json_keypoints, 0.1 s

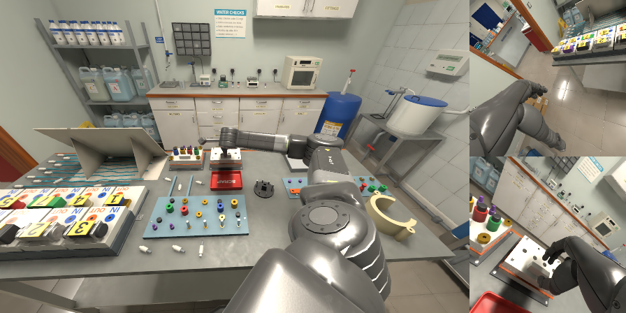R 508 -507 108, 16 -17 -97, 71 -67 23, 31, tips 15 24 124, 24 70 125, 7 70 125, -10 40 66, -21 39 60. L 260 522 423, 0 0 -100, -100 0 0, 96, tips 15 12 123, 21 -106 124, 4 -106 125, -13 -107 122, -28 -104 102. Base. Head -48 38. Camera 59 -64 575, 52 -59 -62, -74 -67 2
{"right": {"points": [489.2, -486.8, 224.9, 490.1, -489.4, 102.3, 526.2, -523.8, 113.9], "thumb": [15.2, 23.7, 124.5], "index": [23.9, 69.8, 125.4], "middle": [6.6, 69.9, 125.5], "ring": [-9.9, 39.9, 66.2], "little": [-21.1, 38.8, 60.1]}, "left": {"points": [260.6, 522.5, 542.9, 202.1, 522.2, 423.1, 318.1, 522.4, 422.6], "thumb": [15.1, 12.0, 123.1], "index": [21.1, -105.7, 124.2], "middle": [4.0, -106.2, 125.3], "ring": [-12.5, -106.9, 121.5], "little": [-28.1, -104.4, 102.2]}, "base": [0.0, 0.0, 0.000], "head": [-0.841, 0.655]}

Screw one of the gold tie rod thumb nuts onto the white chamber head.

{"right": {"points": [473.9, -472.7, 235.2, 472.0, -475.1, 112.5, 513.8, -503.8, 123.3], "thumb": [14.9, 23.9, 124.2], "index": [23.6, 69.4, 125.2], "middle": [6.5, 70.2, 125.5], "ring": [-9.9, 40.1, 66.2], "little": [-20.8, 38.7, 60.1]}, "left": {"points": [260.3, 522.5, 542.9, 201.8, 522.2, 423.1, 317.8, 522.4, 422.7]}, "base": [0.1, 0.0, 0.000]}
